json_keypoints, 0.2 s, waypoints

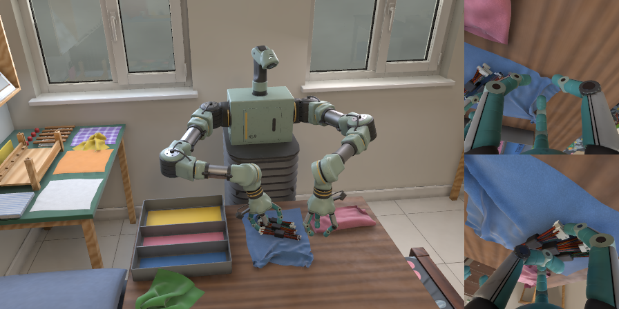R 485 -33 39, 11 32 -94, -99 9 -8, 65, tips 0 25 107, 42 24 147, -41 24 147. L 590 121 97, 0 0 -100, 65 76 0, 40, tips 0 28 147, 24 -14 147, -24 -14 146. Base. Camera 1643 -266 973, -88 8 -47, 10 100 -2
{"right": {"points": [471.6, -71.6, 151.7, 526.8, -37.0, 42.3, 442.4, -28.9, 35.4], "thumb": [0.0, 25.5, 107.1], "index": [42.0, 24.4, 146.7], "middle": [-41.1, 23.9, 146.6]}, "left": {"points": [590.4, 120.7, 217.4, 609.4, 143.3, 97.3, 570.6, 97.8, 97.5], "thumb": [0.0, 28.0, 146.9], "index": [24.3, -14.0, 146.7], "middle": [-23.8, -14.2, 146.3]}, "base": [0.0, 0.0, 0.000]}

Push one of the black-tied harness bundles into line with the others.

{"right": {"points": [466.3, -74.9, 177.1, 520.9, -41.7, 67.2, 437.3, -33.2, 60.5], "thumb": [0.0, 25.4, 107.1], "index": [41.7, 24.3, 146.7], "middle": [-41.4, 24.0, 146.6]}, "left": {"points": [589.9, 121.1, 217.5, 609.3, 143.4, 97.4, 570.8, 97.7, 97.6], "thumb": [0.0, 27.9, 146.9], "index": [24.2, -13.8, 146.8], "middle": [-23.7, -14.3, 146.4]}, "base": [-0.1, 0.0, 0.000]}
